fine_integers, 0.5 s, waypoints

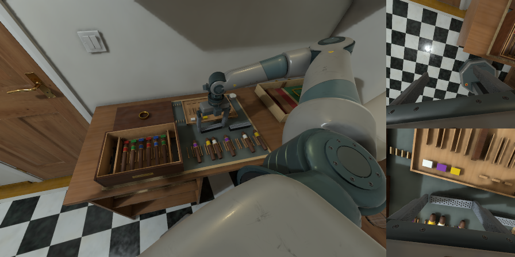R 441 -412 868, 0 0 -100, -32 -95 0, 128. L 483 375 1102, 0 0 -100, 0 -100 0, 128. Base. Head -37 50. Camera 115 -46 1436, 51 -38 -77, -60 -80 0
44148,-41159,86831,30998,-5072,-50,12800,48281,37477,110245,-31415,-17,16,12800,0,0,0,-6410,8803

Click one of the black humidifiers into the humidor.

44111,-41156,86842,30977,-5052,17,10886,48308,37488,110230,-31419,-17,2,12800,2,-6,0,-6390,8795
